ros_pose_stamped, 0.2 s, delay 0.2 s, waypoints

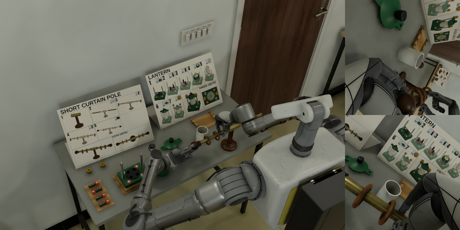R 536 -40 134, 0 0 -100, 100 10 0, 4, tips 16 36 134, 17 64 135, 7 49 67, -11 46 60. L 524 121 123, -16 -90 40, -42 43 80, 35, tips 14 -23 134, 26 -74 136, 7 -74 135, -11 -43 70. Base. Camera -489 763 1441, 65 -34 -68, -45 -89 1
right_pose: {position: {x: 0.5364, y: -0.0395, z: 0.1345}, orientation: {x: -0.671, y: -0.741, z: 0.000, w: 0.002}}
right_gripper: {position: 0.0040}
right_thumb: {thumb_x: 0.0163, thumb_y: 0.0364, thumb_z: 0.1336}
right_index: {index_x: 0.0169, index_y: 0.0644, index_z: 0.1353}
right_middle: {middle_x: 0.0073, middle_y: 0.0488, middle_z: 0.0675}
right_ring: {ring_x: -0.0108, ring_y: 0.0463, ring_z: 0.0600}
left_pose: {position: {x: 0.5243, y: 0.1212, z: 0.1230}, orientation: {x: 0.517, y: -0.186, z: 0.140, w: 0.824}}
left_gripper: {position: 0.0349}
left_thumb: {thumb_x: 0.0140, thumb_y: -0.0228, thumb_z: 0.1339}
left_index: {index_x: 0.0256, index_y: -0.0736, index_z: 0.1356}
left_middle: {middle_x: 0.0066, middle_y: -0.0743, middle_z: 0.1352}
left_ring: {ring_x: -0.0105, ring_y: -0.0434, ring_z: 0.0700}
base: {forward: 0.0000, left: 0.0000, turn_left: 0.000}

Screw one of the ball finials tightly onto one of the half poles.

right_pose: {position: {x: 0.5374, y: -0.0415, z: 0.1344}, orientation: {x: -0.676, y: -0.737, z: -0.003, w: 0.002}}
right_gripper: {position: 0.0000}
right_thumb: {thumb_x: 0.0222, thumb_y: 0.0689, thumb_z: 0.1190}
right_index: {index_x: 0.0235, index_y: 0.0341, index_z: 0.1203}
right_middle: {middle_x: 0.0072, middle_y: 0.0486, middle_z: 0.0681}
right_ring: {ring_x: -0.0107, ring_y: 0.0451, ring_z: 0.0611}
left_pose: {position: {x: 0.5250, y: 0.1203, z: 0.1250}, orientation: {x: 0.503, y: -0.312, z: 0.218, w: 0.776}}
left_gripper: {position: 0.0189}
left_thumb: {thumb_x: 0.0150, thumb_y: -0.0397, thumb_z: 0.1299}
left_index: {index_x: 0.0246, index_y: -0.0641, index_z: 0.1326}
left_middle: {middle_x: 0.0066, middle_y: -0.0668, middle_z: 0.1322}
left_ring: {ring_x: -0.0105, ring_y: -0.0434, ring_z: 0.0670}
base: {forward: 0.0002, left: 0.0005, turn_left: 0.000}
